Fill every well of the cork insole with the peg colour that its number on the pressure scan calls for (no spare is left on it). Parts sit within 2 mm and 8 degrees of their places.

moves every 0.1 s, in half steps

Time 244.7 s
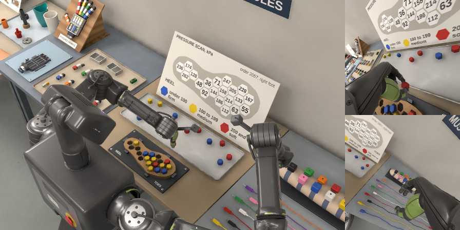C545 R559753443486598490570518569038t515521624i524573625m506573625r490540566l479539559e542732361 L487826533501600500501500400007t515469624i515438626m506457569r490459562l478460555e421757542

L436502463499466501500e493518499
L444504468500472503500e497516497
L459506476500478503500
L473508485500486500500
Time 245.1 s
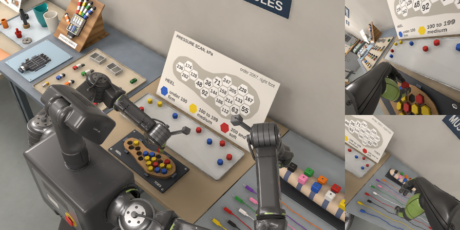C545 R559753443486598490570518569038t515521624i524573625m506573625r490540566l479539559e542732361 L474827526500600500526500403007t515469624i515438626m506457569r490459562l478460555e420760542

L486514492
L494520497499498501500
L497520500
L497516500
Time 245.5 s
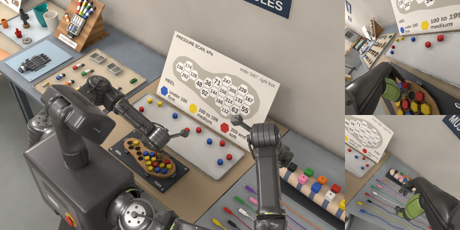C545 R559753443486598490570518569038t515521624i524573625m506573625r490540566l479539559e542732361 L472830525500600500529500404007t515469624i515438626m506457569r490459562l478460555e419763541

L499510499
L499504499
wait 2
L499498501
hold
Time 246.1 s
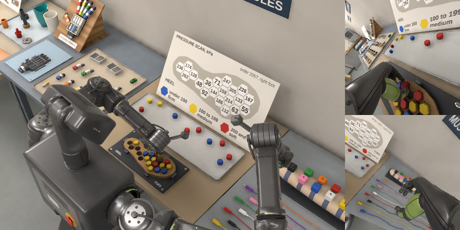C545 R559753443486598490570518569038t515521624i524573625m506573625r490540566l479539559e542732361 L472832525500600500529500404007t515469624i515438626m506457569r490459562l478460555e419764541

hold
L497498500
L496500501
L496502501501504499500
L494502500
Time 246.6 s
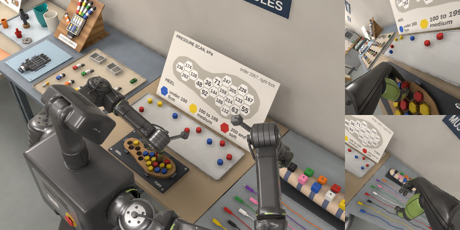C545 R559753443486598490570518569038t515521624i524573625m506573625r490540566l479539559e542732361 L472833525500600500528500404007t515469624i515438626m506457569r490459562l478460555e419764541

hold
hold
hold
hold
L497500503500510500500t501497500i501504499r500500499
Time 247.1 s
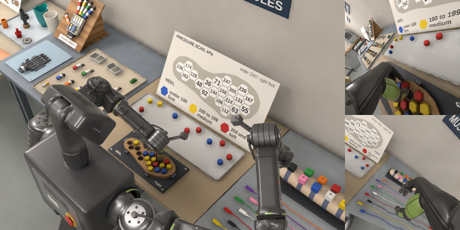C545 R559753443486598490570518569038t515521624i524573625m506573625r490540566l479539559e542732361 L472833525500600500527500404007t515469624i515438626m506457569r490459562l478460555e419764541

L497500503500518500500t500499500i500501500
L499500501500514500500t500501500i500499500r500500501
Lt499502500i499496500r500500501
Lt499505500i499494500
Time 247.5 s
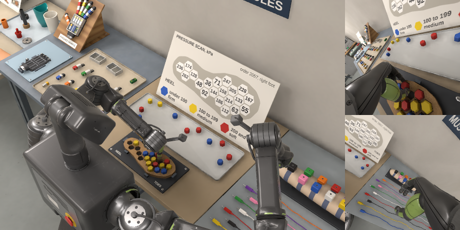C545 R558753443486598490570518569038t515521624i524573625m506573625r490540566l479539559e542732361 L472833525500600500518500402010t515471625i515437626m506457569r490460562l478460555e418763542

L497498500t500508499i500491499m500500502r500500502l500500502
Lt500505500l500501503
Li500496500m500500504r500500502
Li500499500m500500502r500500502l501501503
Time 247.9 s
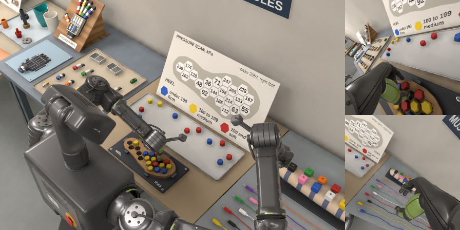C545 R559753443486598490570518569038t515521624i524573625m506573625r490540566l479539559e542732361 L472833525500600500518500402020t515478625i515428625m506457572r490460564l478461558e418763542

Lt500499500i500501500m500500502r500500502
L499496499m500500502
L497480500r500500501
L499466496499500499500
L497472475493500499500e504488501
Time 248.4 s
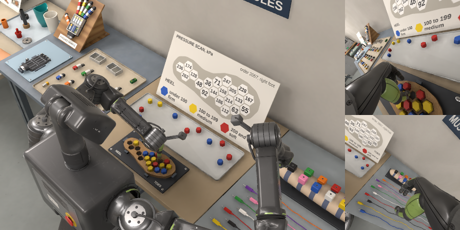C545 R559753443486598490570518569038t515521624i524573625m506573625r490540566l479539559e542732361 L472830525500600500518500402019t515477625i515429625m506457574r490460566l479461560e417761542

L495488456487500499500e508498497
L498500467
L498506487496500499500
L499508499
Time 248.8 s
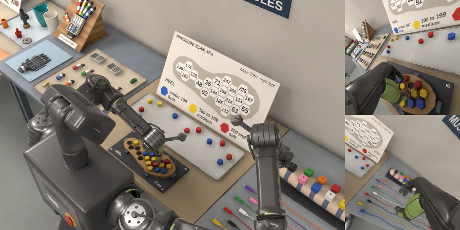C545 R559753443486598490570518569038t515521624i524573625m506573625r490540566l479539559e542732361 L472829518501600494518494402019t515477625i515429625m506457574r490460566l479461560e418762542

L496512501
L496516501
L496516501
L496518501i499496501
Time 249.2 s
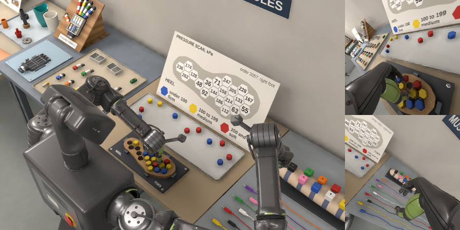C545 R558753442486598490570518569038t515521624i524573625m506573625r490540566l479539559e542731361 L472831519501600494518494402017t515477625i516433624m506457574r490460566l479461560e418763541

L496522501i499495502
L496522501i499493502
L496522499i499491503
Li499489503
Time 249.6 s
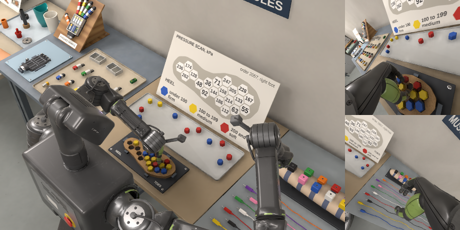C545 R558753442486598490570517569038t515521624i524573625m506573625r490540566l479539559e542731361 L472831519502600495518495402016t515477625i515435624m506457574r490460566l479461560e418763541

Li499488503
L496520499i499487503
L496504499i499486503
L496488499i499485503
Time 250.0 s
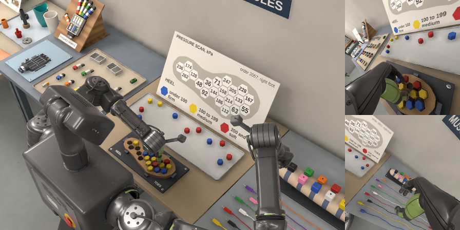C545 R558753442486598490570518569038t515521624i524573625m506573625r490540566l479539559e542731361 L472830518502600495518495402017t515477625i515432625m506457574r490460566l479461560e418763541

L494486503
Li500496500
L496498499i501506499
L497502497i501509499
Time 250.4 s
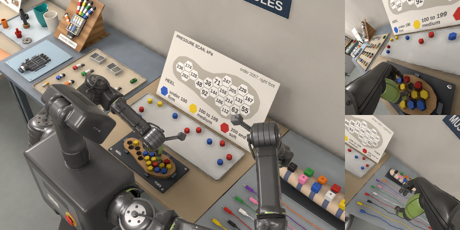C545 R559753443486598489570518569038t515521624i524573625m506573625r490540566l479539559e542731361 L472829519501600494518493402023t515477625i515422627m506457574r490460566l479461560e418762542

L499510499i500507499
L499516501i500504499
L497520503e501504499
L496524501e501506499
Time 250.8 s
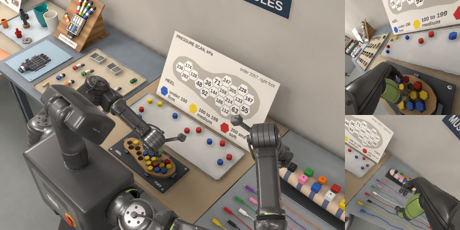C545 R558753442486598490570517569038t515521624i524573625m506573625r490540566l479539559e542731361 L472831520501600495518495402019t515477625i515430625m506457574r490460566l479461560e418763542

L496524499e500510497
Le500510497
hold
hold
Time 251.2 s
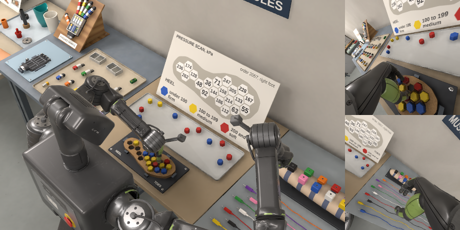C545 R558753442486598490570517569038t515521624i524573625m506573625r490540566l479539559e542732361 L472831520502600496519496402018t515477625i515432624m506457574r490460566l479461560e418763542

Li500497502
L496518496
L496506496i501496502
L499492496i501496502
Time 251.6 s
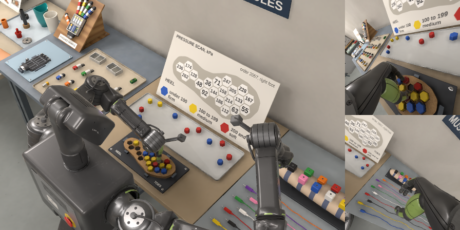C545 R558753442486598490570518569038t515521624i524573625m506573625r490540566l479539559e542732361 L472831520501600496518495402018t515477625i515431625m506457574r490460566l479461560e418762542

L509488503497502500500i500496501
L521486512499506499500i500498500
L541488521500512500500i499501499
L561492529501516499500i500502499
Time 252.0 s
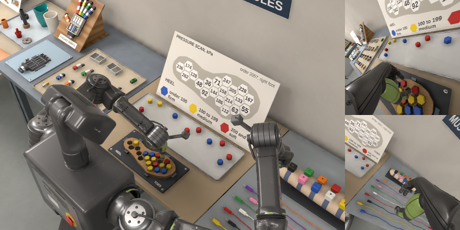C545 R559753443486598489570518569038t515521624i524573625m506573625r490540566l479539559e542732361 L477829522501600494513494401020t515477625i515427626m506457574r490460566l479461560e420761541

L578496537503518500500e541482487
L587498543503520500500i500501500e544482484
L591498544504522499500e544488481
L591498544503522497500e544492478
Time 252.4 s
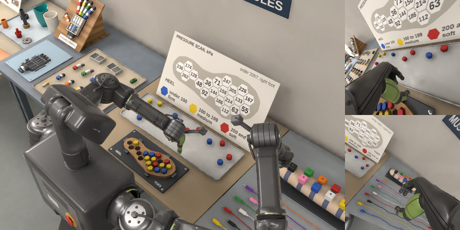C545 R559753443486598490570518569038t515521624i524573625m506573625r490540566l479539559e542732361 L494828530499600496501496400019t515477625i515429626m506457574r490460566l479461560e429758538

L588496544503522497500e544494475
L588496544504522499500e548498468
L581502540504520499500e545506466
L568508533503516497500e542510466
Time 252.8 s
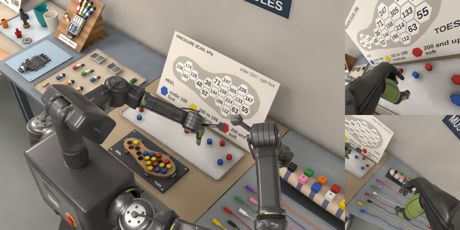C545 R559753443486598490570518569038t515521624i524573625m506573625r490540566l479539559e542731361 L516828541499600498483498402019t515477625i515429626m506457574r490460566l479461560e439757532

L550514523503512497500
L531516514503508497500
L513510507501504499500
hold
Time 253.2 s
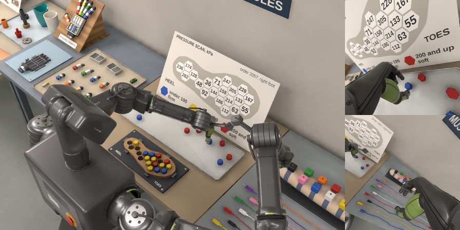C545 R559753443486598490570518569038t515521624i524573625m506573625r490540566l479539559e542732361 L524831545500600500476500403019t515477625i515429626m506457574r490460566l479461560e444759527

hold
hold
L497516500t500494500i500506500
L499530499
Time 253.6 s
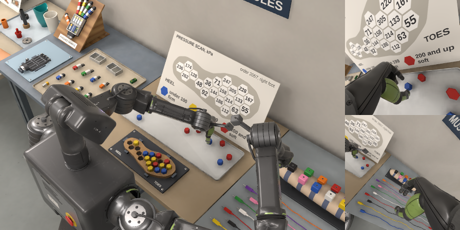C545 R559753443486598490570518569038t515521624i524573625m506573625r490540566l479539559e542732361 L524833545500600500476500403018t515476625i515430626m506457574r490460566l479461560e444760526

L499520499i500506500
L497504500t500495500i500506500
Lt500495500i500506500
Li501506500
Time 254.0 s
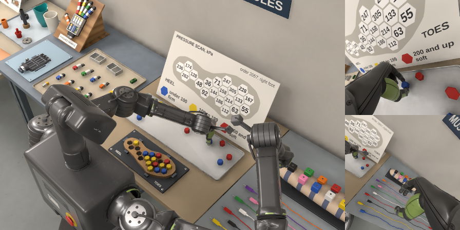C545 R559753443486598490570518569038t515521624i524573625m506573625r490540566l479539559e542732361 L524836545500600500476500403008t515470625i515437626m506457574r490460566l479461560e445762525

Lt500497499i500504499
Lt500495498i501506498m500500498r500500498l500500498
Lm500500497r500500497
L499496499m500500497l500500497
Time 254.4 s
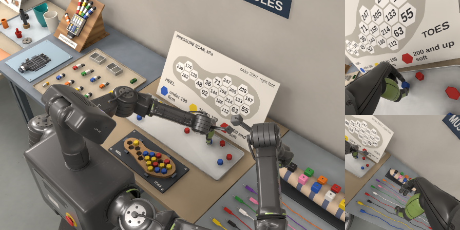C545 R559753443486598490570518569038t515521624i524573625m506573625r490540566l479539559e542732361 L524836545500600500476500403007t515470624i516438626m506457573r490460564l479461558e445762525

L499482499i500504499m500500497r500500497
L496468499
L483462497500496500500t501495499m500500498r500499498l500499498
L467462493500494500500
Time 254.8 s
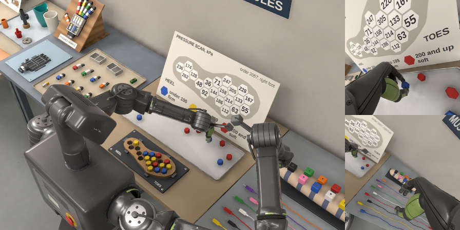C545 R559753443486598490570518569038t515521624i524573625m506573625r490540566l479539559e542732361 L523831544500600500478500403007t515469624i515438626m506457570r490460562l479461556e443759527

L446468484500490500500e468476533
L426480478500484500500e461484534
L406490473500480500500e451492536
L398496470500478500500e448498533
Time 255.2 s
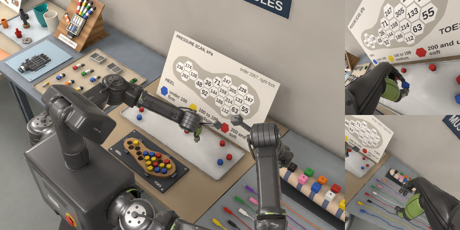C545 R559753443486598490570518569038t515521624i524573625m506573625r490540566l479539559e542732361 L508826540500600500488500401007t515469624i515438626m507457569r490459561l478460555e434756535

L394500469499476501500e445502530
L391500466499476501500e447506526
L392500467499476501500e447508523
L392500467499476501500e448512519
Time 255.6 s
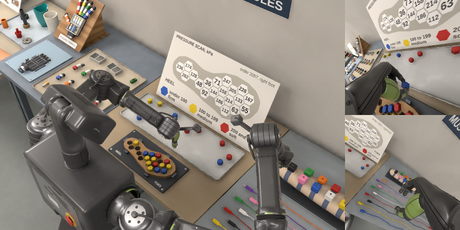C545 R559753443486598490570518569038t515521624i524573625m506573625r490540566l479539559e542732361 L486826533501600500506500400007t515469624i515438626m507457569r490459561l478460555e422756542

L392500467499476501500e448512516
L395500467499478501500e451512513
L403502470499480501500e455514509
L416504474500482503500e459516508
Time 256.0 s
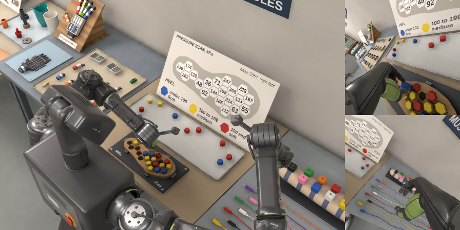C545 R559753443485598490570518569038t515521624i524573625m506573625r490540566l479539559e542732361 L464826526501600500522500402007t515469624i515438626m507457569r490459561l478460555e410759545

L439506482500486503500e472514503
L459510488499490501500e483512500
L479516493e493510499
L491522497
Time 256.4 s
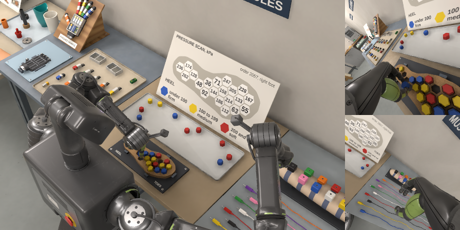C545 R559753443486598490570518569038t515521624i524573625m506573625r490540566l479539559e542732361 L454829523500600500529500404007t515469624i515438626m507457569r490459561l478460555e406762545

L497520500
L497514500
L499510499
L499506499
